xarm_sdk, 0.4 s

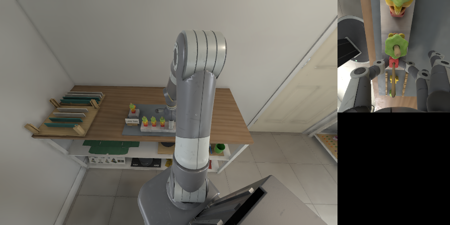R 433 -186 67, 0 0 -100, 82 -57 0, 21, tips 0 -23 175, 30 98 175, 0 21 178, -30 94 177. Base. Head -33 49. Camera 5 114 788, 55 -36 -75, -55 -84 0
arm.set_servo_cartesian([433.5, -185.8, 67.3, 180.0, 0.0, 55.2])
arm.set_gripper_position(116)
arm.move_thumb(0.0, -23.1, 175.2)
arm.move_index(30.3, 97.7, 175.5)
arm.move_middle(0.0, 20.9, 177.5)
arm.move_ring(-30.3, 94.5, 176.6)
base.move(0.0, 0.0, 0.0)
head.move(-33.1, 48.9)

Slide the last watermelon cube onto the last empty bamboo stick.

arm.set_servo_cartesian([433.4, -185.8, 73.4, 180.0, 0.0, 54.8])
arm.set_gripper_position(155)
arm.move_thumb(0.0, -27.2, 175.5)
arm.move_index(30.3, 97.9, 175.4)
arm.move_middle(0.0, 25.4, 177.8)
arm.move_ring(-30.3, 94.4, 176.7)
head.move(-33.0, 48.9)
